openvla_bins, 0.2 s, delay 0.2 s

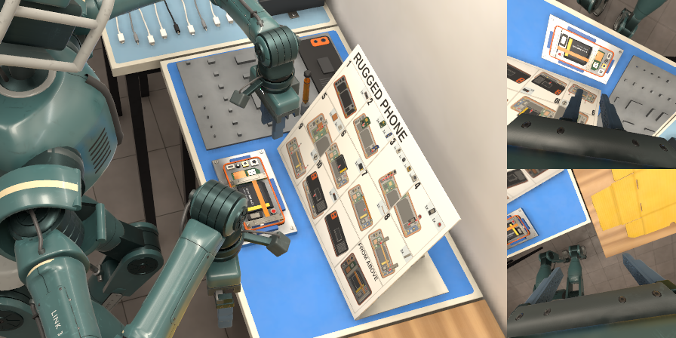R -51 178 1257, -2 61 79, 14 79 -60, 110. L 36 -85 1589, -2 61 79, -46 -71 53, 32. Base. Camera 1360, 2 -61 -79

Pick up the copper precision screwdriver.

128 128 128 128 128 128 255 144 104 147 129 89 77 101 128 128 128
